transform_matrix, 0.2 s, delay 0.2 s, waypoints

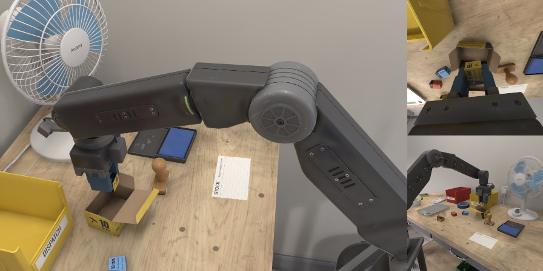R 446 297 111, 0 0 -100, 72 -69 0, 28. Camera -88 435 664, 62 -42 -66, -57 -82 -1
matrix: 0.689 0.725 0.002 0.446 0.725 -0.689 0.002 0.297 0.003 0.000 -1.000 0.111; gripper: 0.028

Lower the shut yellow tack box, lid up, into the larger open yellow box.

gripper: 0.026
